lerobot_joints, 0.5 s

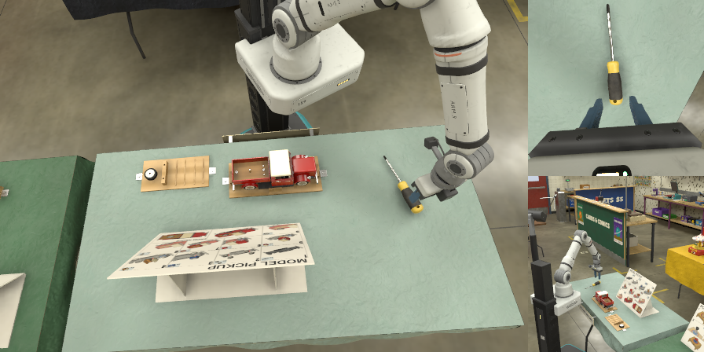R joints -9 41 102 0 36 18, 597 86 80, 1 0 -100, 15 99 0, 48. Torso joints 531. Base. Camera 658 -393 892, -37 14 -92, 48 88 -6
{"j1.pos": -9.2, "j2.pos": 41.0, "j3.pos": 102.4, "j4.pos": -0.1, "j5.pos": 36.2, "j6.pos": 18.1, "grip.pos": 44, "t1.pos": 531.0, "forward.pos": 0.0, "left.pos": 0.0, "turn_left.pos": 0.0}

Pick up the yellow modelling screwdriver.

{"j1.pos": -9.0, "j2.pos": 46.9, "j3.pos": 102.0, "j4.pos": -0.2, "j5.pos": 30.8, "j6.pos": 18.0, "grip.pos": 37, "t1.pos": 531.0, "forward.pos": 0.0, "left.pos": 0.0, "turn_left.pos": 0.0}
